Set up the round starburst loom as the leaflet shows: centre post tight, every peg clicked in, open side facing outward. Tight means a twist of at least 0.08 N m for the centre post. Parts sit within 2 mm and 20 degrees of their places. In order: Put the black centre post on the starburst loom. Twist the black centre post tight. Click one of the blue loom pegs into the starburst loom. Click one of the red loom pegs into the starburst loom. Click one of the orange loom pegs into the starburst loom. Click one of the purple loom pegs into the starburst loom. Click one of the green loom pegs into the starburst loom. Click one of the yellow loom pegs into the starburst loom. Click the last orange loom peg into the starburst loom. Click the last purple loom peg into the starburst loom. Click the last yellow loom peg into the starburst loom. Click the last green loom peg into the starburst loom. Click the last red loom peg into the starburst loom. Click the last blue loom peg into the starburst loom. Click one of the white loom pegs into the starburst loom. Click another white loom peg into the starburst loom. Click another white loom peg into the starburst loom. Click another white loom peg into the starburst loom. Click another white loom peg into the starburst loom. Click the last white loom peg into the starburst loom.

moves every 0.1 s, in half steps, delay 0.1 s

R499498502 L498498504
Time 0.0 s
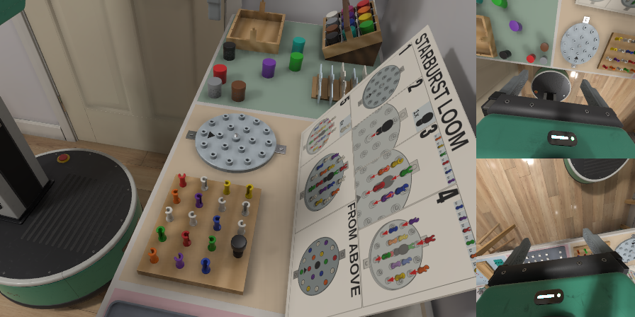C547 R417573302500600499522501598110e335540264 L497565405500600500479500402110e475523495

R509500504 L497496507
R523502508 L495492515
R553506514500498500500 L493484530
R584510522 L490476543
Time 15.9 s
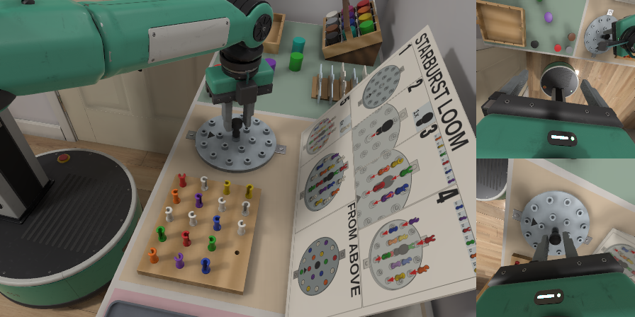C547 R504616378500600500585500553029e438540315 L490549436500600500479500402110e465514523

R498496499498386499500
R498500499500386500500
R498500499500388500500
R498498499500388500500
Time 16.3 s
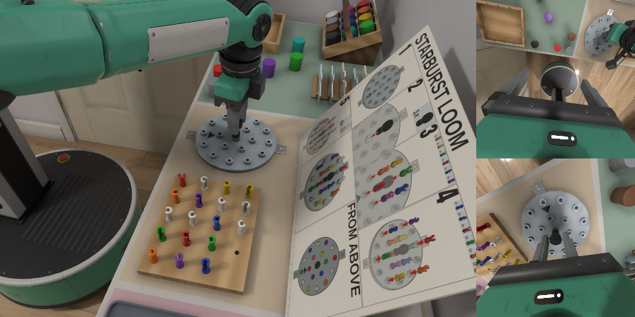C547 R504616378500600500527500596029e438541315 L490549436500600500479500402110e465514523

R498496499500388500500
R498498499500392500489
R498498499500426500500
R498500499500468500500
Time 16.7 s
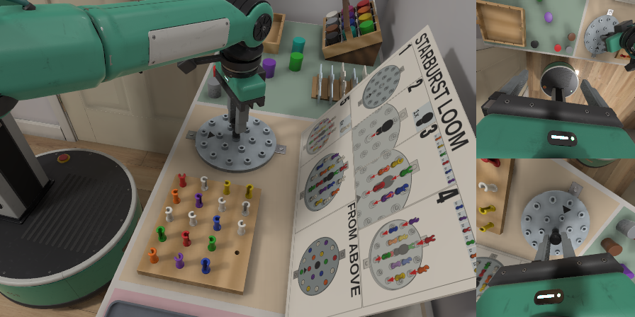C547 R504615379500600500448500585023e438542315 L490549436500600500479500402110e465514523

hold
R498500499500500500493
R498500499500500500504
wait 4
R498500499500546500500e503496503
R498500499500592500500
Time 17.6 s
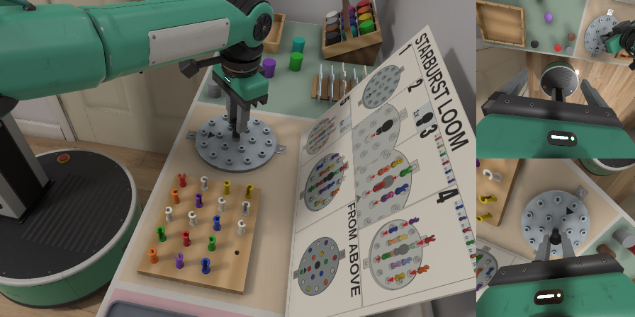C547 R504615379500600500448500585022e438542315 L490549436500600500479500402110e465514523

R498500499500612500500
R498500499500614500500
R498500499500614500500
R498500499500612500500
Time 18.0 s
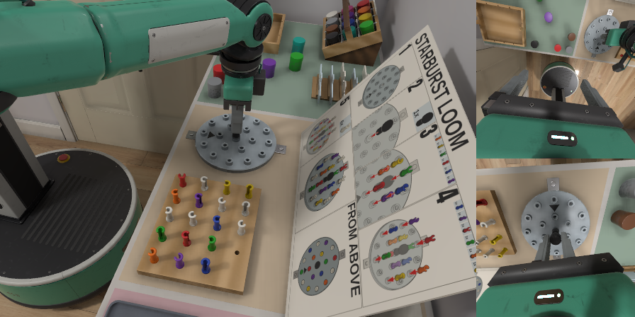C547 R504615378500600500525500597022e438541315 L490549436500600500479500402110e465514523

R498500499500614500500e502494505
R498500499500614500500
R498500499500614500500
R498500499500612500500
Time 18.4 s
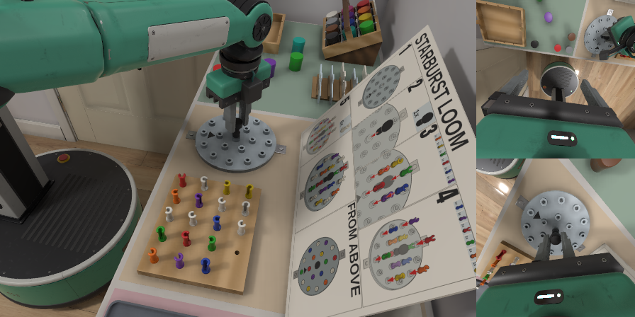C547 R504615378500600500588500547022e438540315 L489549436500600500479500402110e465514523

R498500499500614500500
R498500499500612500500
R498500499500612500500
R500500500500612500500
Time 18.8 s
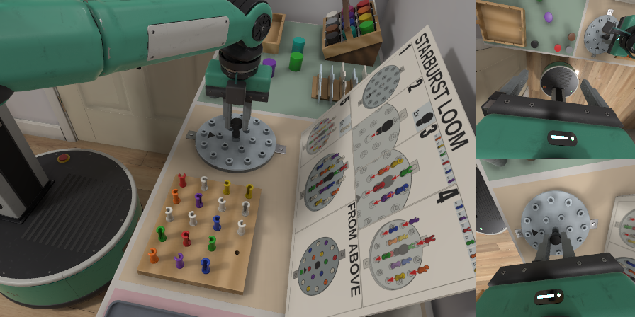C547 R504616378500600500594500467022e438539315 L490549436500600500479500402110e465514523

R500500500500614500500e502496505
R500500500500614500500
R500500500500614500500
R500500500501614498500
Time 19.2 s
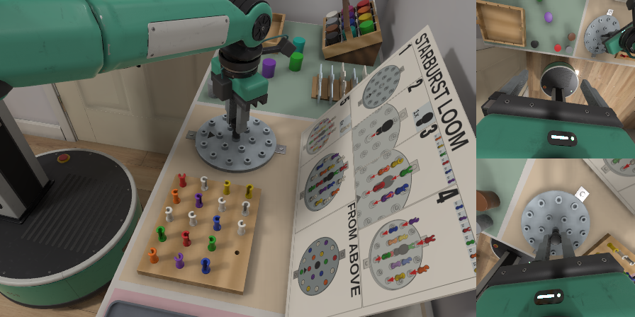C547 R504616378500600499539500408022e438538316 L489549436500600500479500402110e465514523

R500500500501612498500e502492505
R500500500500614500500
R500500500500614500500
R501500498501614498500
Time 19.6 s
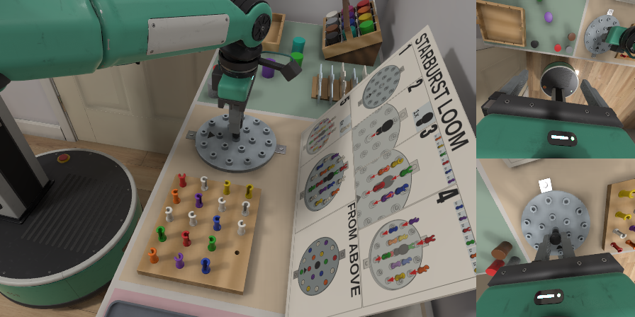C547 R504616379499600500459499409022e439536316 L489549436500600500479500402110e465514523

R501500498501614498500
R501500498500612500500
R501500498500612500500
R499500497500612500500e503490508
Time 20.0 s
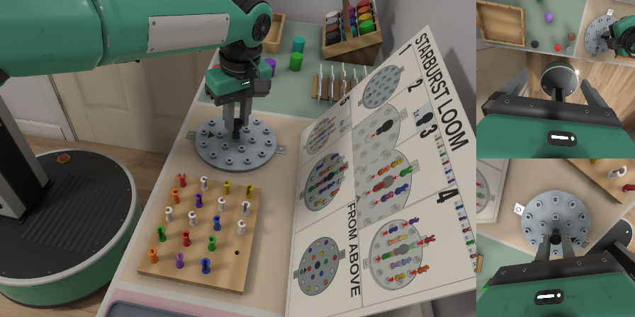C547 R504616379500600500405499469022e439536317 L490549436500600500479500402110e465514523

R499500497500612500500
R499500497500606500500
R499500497500568500500
hold
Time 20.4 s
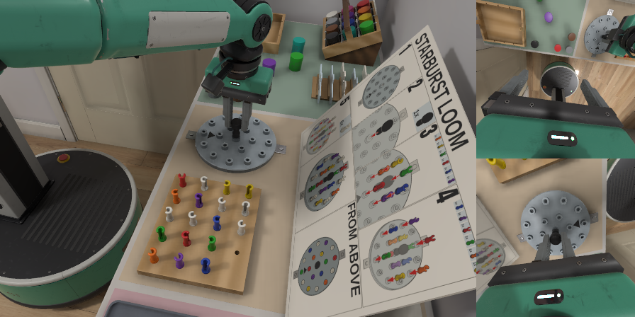C547 R504616379500600500410500544022e439533317 L490549436500600500479500402110e465514523

hold
hold
R498498499500500500500
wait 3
R498498499500500500510
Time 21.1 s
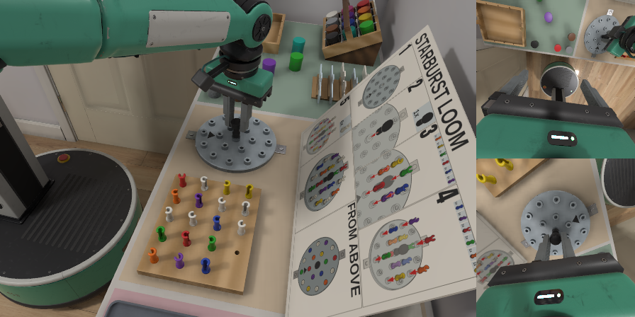C547 R504616379500600500413500548022e439533317 L490549436500600500479500402110e465514523

R498498499500500500507
hold
hold
R498498499500482500500
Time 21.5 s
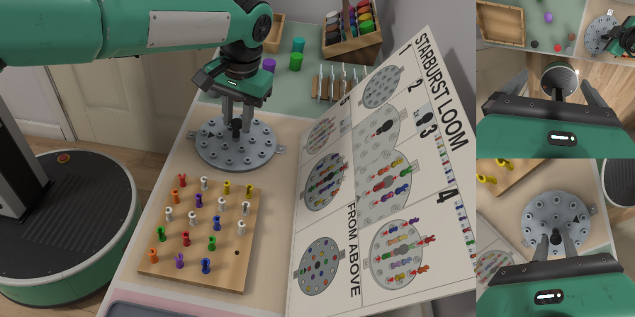C547 R504616378500600500413500549029e439533317 L490549436500600500479500402110e465514523

R498498499500440500500
R498500499501404498500
R496500498501388498500
R496500498498388499500
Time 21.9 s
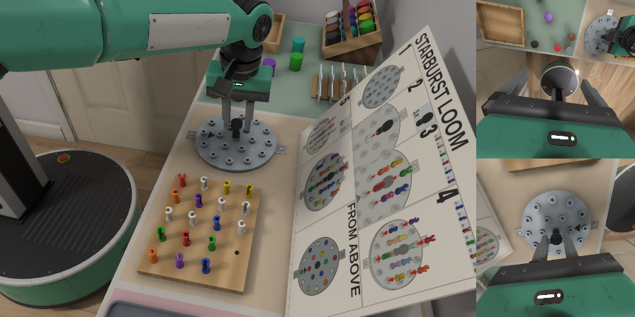C547 R504616378500600500400500491029e438535316 L490549436500600500479500402110e465514523

R498498499498386499500
R499498502500388500500
R497498501500386500500e501504503
R496498498501388498500
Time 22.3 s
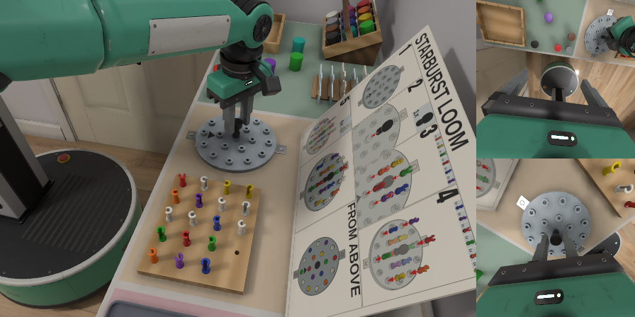C547 R504616378500600500439500421029e439537316 L490549436500600500479500402110e465514523

R498498499501388498500
R498498499500388500500
R497500501498386499500
R498498499500388500500
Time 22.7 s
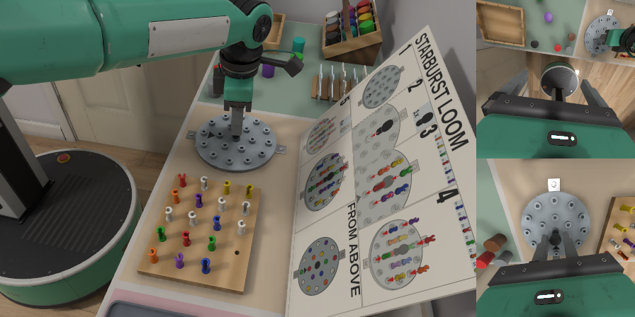C547 R504616378500600500517500402029e438538316 L490549436500600500479500402110e465514523

R498498499500388500500
R498498499501388498500e503504503
R497498501501386498500
R498498499500388500500
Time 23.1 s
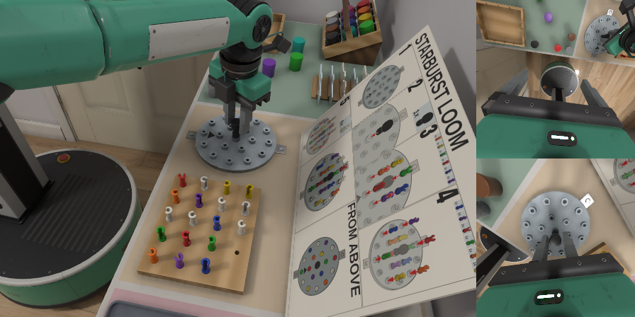C547 R504616378500600500584500446029e438539316 L490549436500600500479500402110e465514523

R496498498500386500500
R498498499500386500500
R498498499500388500500
R497500501500388500500
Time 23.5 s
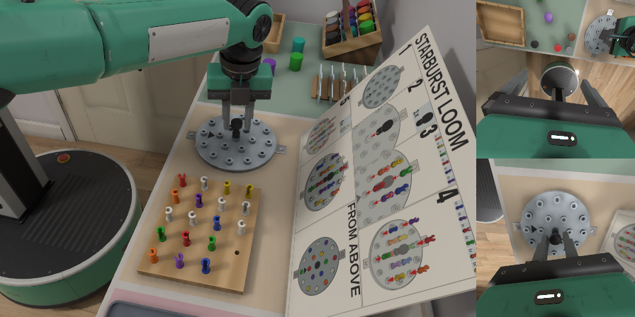C547 R504616378500600500597500525029e438541315 L490549436500600500479500402110e465514523

R498498499501388498500e501500503
R498498499501388498500
R498496499500386500500
R496498498498386499500
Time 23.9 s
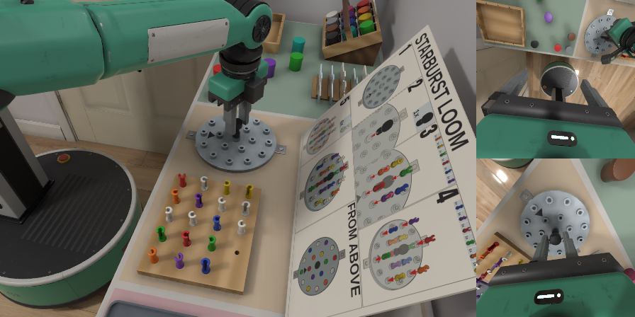C547 R504616378500600500547500588029e438541315 L490549436500600500479500402110e465515523

R498500499498386499500
R497500501500388500500
R497498501500388500500
R498496499500404500489e503500503
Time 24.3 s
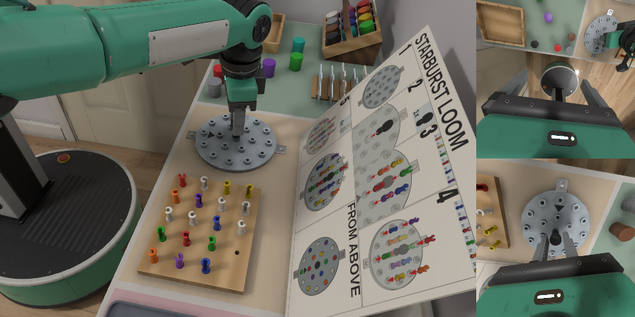C547 R504616378500600500467500594029e438543315 L490549436500600500479500402110e465515523

R498498499500446500500
R498498499
hold
hold
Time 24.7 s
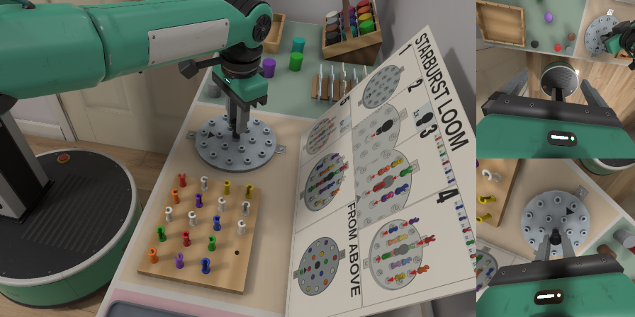C547 R504616378500600500445500584022e438542315 L490549436500600500479500402110e465514523

R498498499500500500493
R498498499500500500504
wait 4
R498500499500546500500
R498500499500592500500
R498500499500612500500
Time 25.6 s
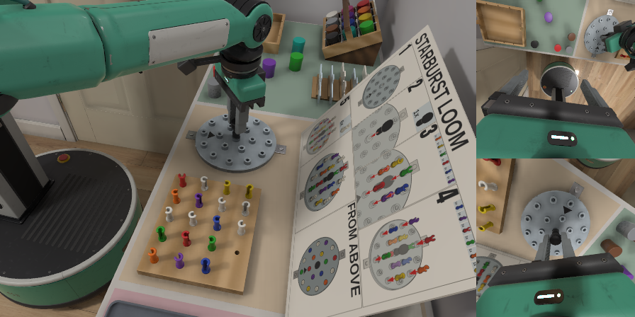C547 R504616378500600500466500594022e438542315 L490549436500600500479500402110e465514523

R498500499500612500500
R498500499500612500500
R498500499500612500500e502496505 Le502502495
R498500499500614500500
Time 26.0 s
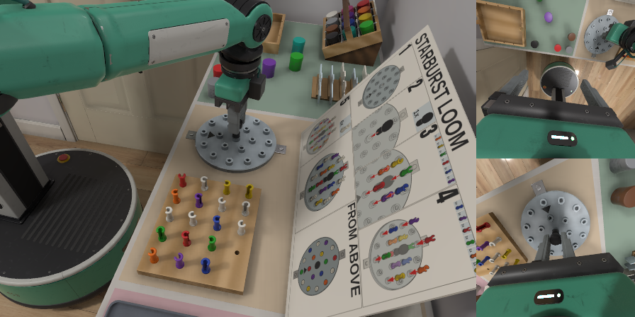C547 R504616378500600500554500584022e438541315 L490549436500600500479500402110e465514523

R498500499500614500500
R498500499500612500500
R498500499500612500500
R498500499500614500500
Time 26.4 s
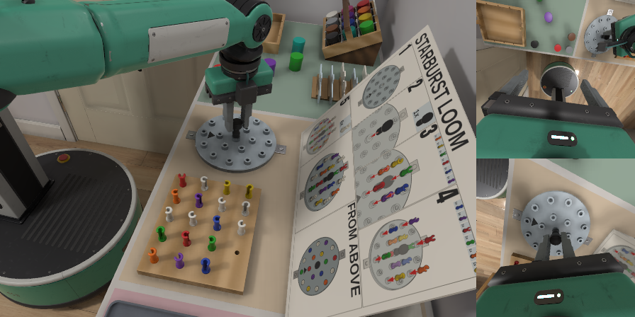C547 R504616378500600500599500517022e438541315 L490549436500600500479500402110e465514523

R498500499500614500500
R498500499500612500500e502492505
R498500499500612500500
R498500499500612500500
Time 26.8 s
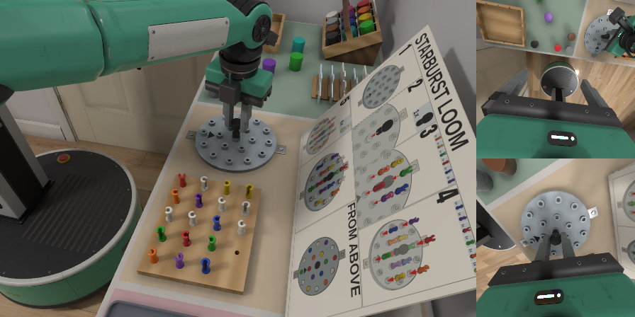C547 R504616378500600500585500448022e438540316 L490549436500600500479500402110e465514523

R498500499500614500500
R500500500500614500500
R500500500500614500500
R500500500500612500500
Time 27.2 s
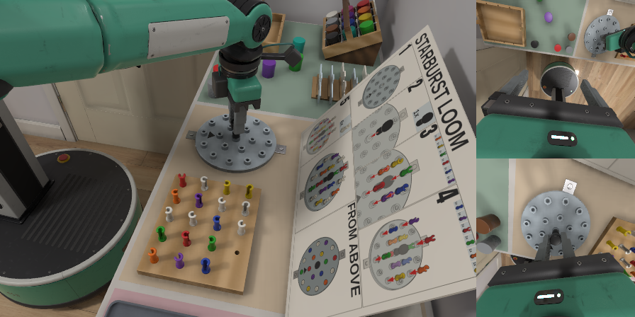C547 R504616378500600500508500400022e438538316 L489549436500600500479500402110e465514523

R500500500500612500500
R500500500500612500500e500490504
R499500497501612498500
R499500497500612500500
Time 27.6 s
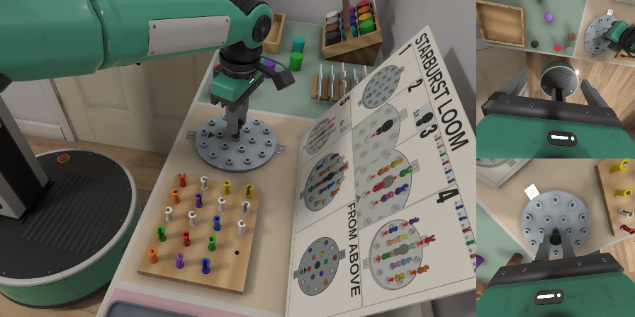C547 R504616378500600500433500426022e438536316 L489549436500600500479500402110e465514523

R499500497500614500500
R498500499500614500500
R499500497500612500500
R499500497500612500500
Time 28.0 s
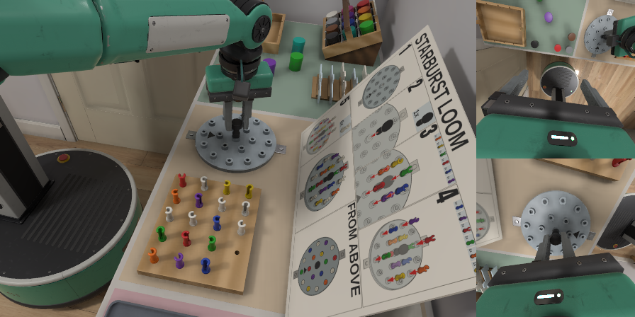C547 R504616379500600500400500499022e439535317 L490549436500600500479500402110e465514523

R499500497500606500500
R499500497500566500500
R498500499500524500500
hold
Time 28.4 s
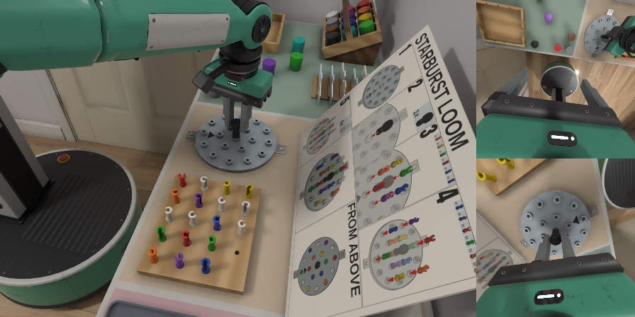C547 R504616379500600500412500548022e439534317 L490549436500600500479500402110e465514523

hold
R499500497500500500510
R499500497500500500507
R498498499500492500500
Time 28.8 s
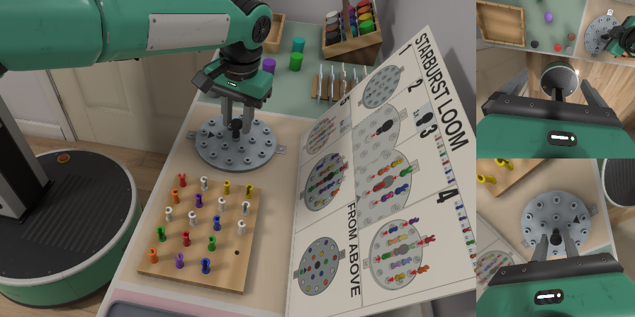C547 R504616378500600500413500549029e439534317 L490549436500600500479500402110e465514523

R497496501500452500500
R497498501500412500500
R498498499500392500500e503510503
R498498499501386498500
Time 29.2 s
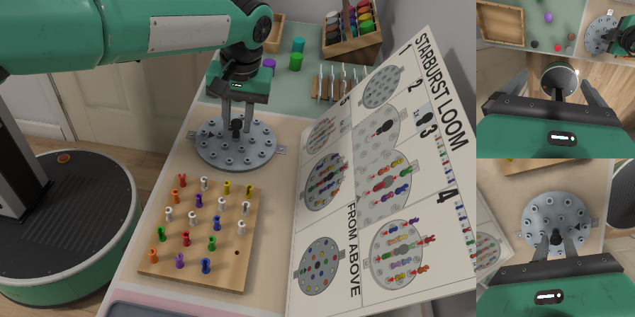C547 R504616378499600500400499498029e439536317 L490549436500600500479500402110e465514523

R498498499499386497500
R496500498499386497500
R497498501500386500500
R497498501500388500500
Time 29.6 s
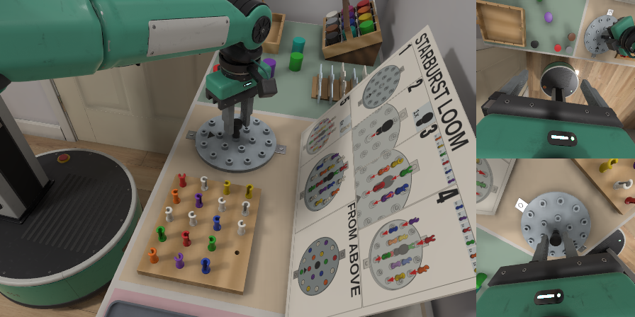C547 R504616378500600500427500431029e438537316 L490549436500600500479500402110e465514523

R497498501500388500500e504504506
R498498499500388500500
R498496499501388498500
R496500498501388498500
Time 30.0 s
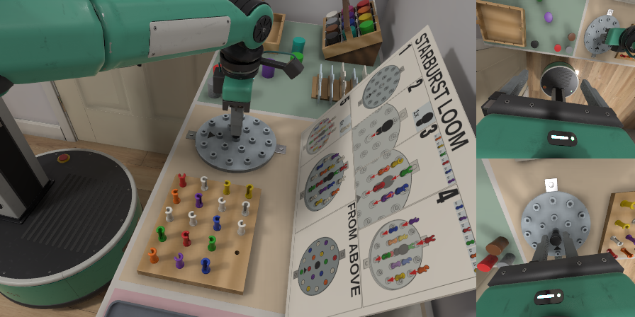C547 R504616378499600500501500400029e438538316 L490549436500600500479500402110e465514523

R498498499501386498500
R498498499500386500500
R498498499498388499500
R497498501498388499500e504506506
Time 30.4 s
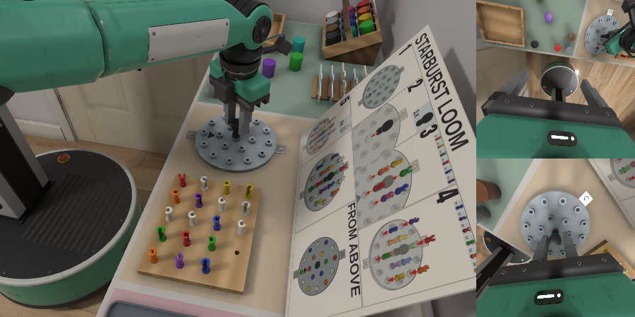C547 R504616378500600500581500441029e438540315 L490549436500600500479500402110e465514523

R497498501500388500500
R498498499500388500500
R498500499500388500500
R498498499500386500500e502504505
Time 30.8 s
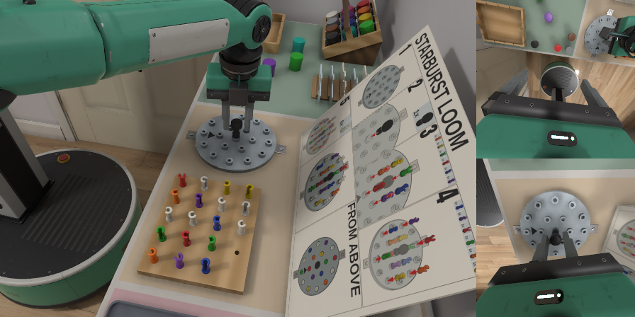C547 R504616378500600500598500519029e438541315 L490549436500600500479500402110e465514523

R498498499500388500500
R498496499500388500500
R498498499500386500500
R498498499500388500500
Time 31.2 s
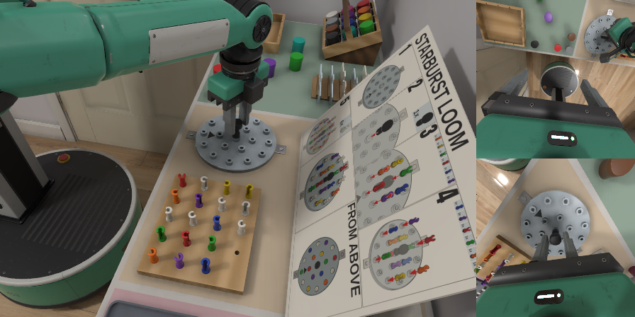C547 R504616378500600500561500580029e438541315 L490549436500600500479500402110e465514523

R498498499500388500500e502504501
R498498499500386500500
R498498499500386500500
R497498501500396500489
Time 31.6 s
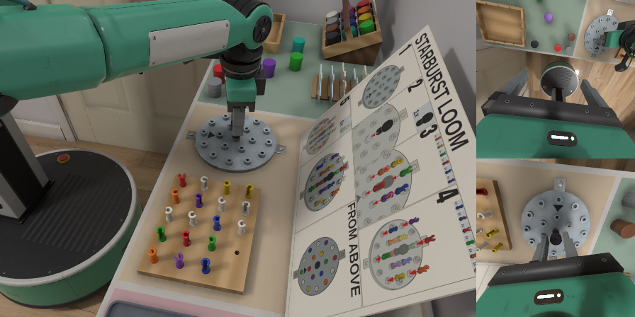C547 R504616378500600500472500596029e438542315 L490549436500600500479500402110e465514523

R496500498500434500500
R496500498500474500500
hold
hold
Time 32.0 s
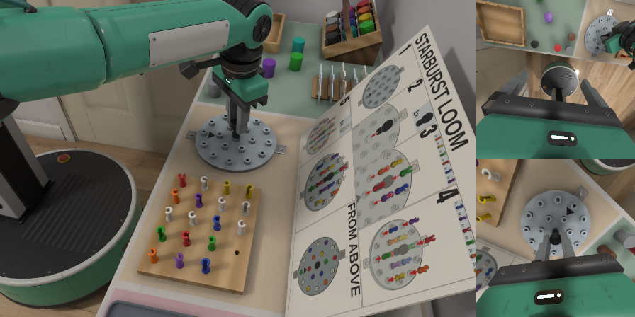C547 R504616379500600500445500583023e438543315 L490549436500600500479500402110e465514523

R496500498500502500494
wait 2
R496500498500546500500e503496503
R496500498500592500500
R496500498500612500500
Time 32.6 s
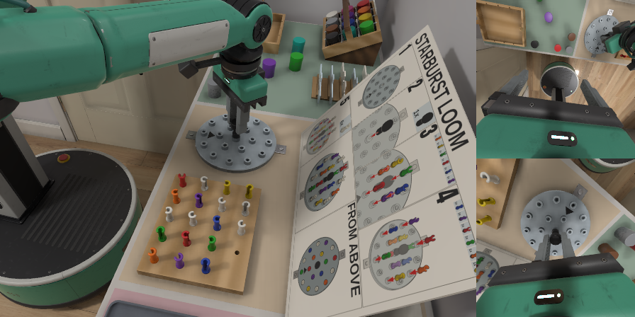C547 R504616379500600500465500593022e438542315 L490549436500600500479500402110e465514523

R496500498500614500500
R498500499500614500500
R498500499500614500500
R498500499502614501500e502496505 Le502500496
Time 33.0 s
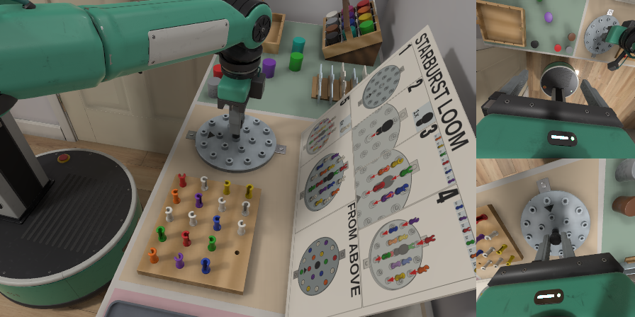C547 R504616378500600500544500590022e438542315 L490549436500600500479500402110e465514523

R498500499502614501500
R498500499500614500500
R498500499500614500500
R498500499500612500500
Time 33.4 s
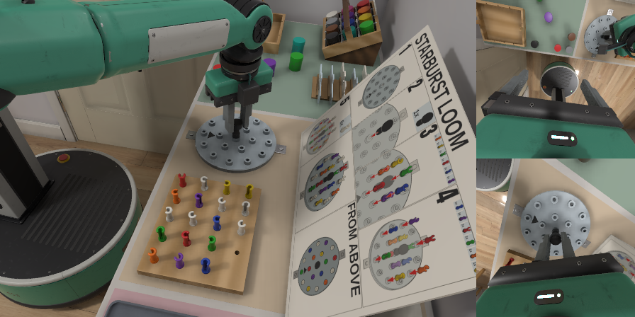C547 R504616378500600500596500528022e438540315 L490549436500600500479500402110e465514523

R498500499500614500500
R498500499500612500500
R500500500500614500500
R500500500500612500500e505496509
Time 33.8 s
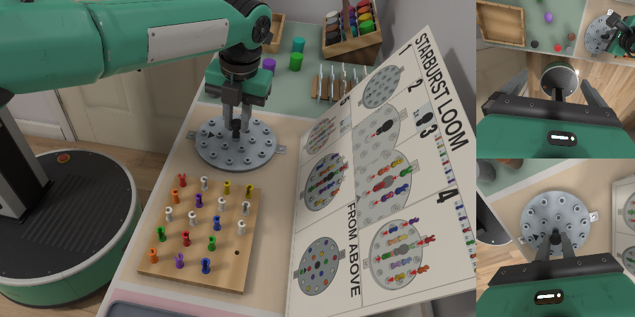C547 R504616378500600500585500448022e438540315 L489549436500600500479500402110e465514523

R500500500500612500500
R500500500500614500500
R500500500500614500500
R500500500500614500500
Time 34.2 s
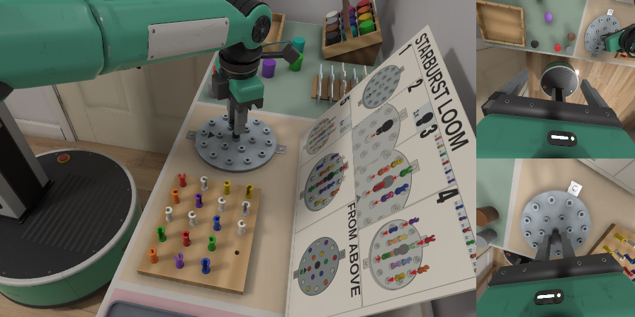C547 R504616378500600500519500402022e438539316 L489549436500600500479500402110e465514523

R500500500501612498500
R501500498501612498500e504494506
R501500498500612500500
R501500498500612500500
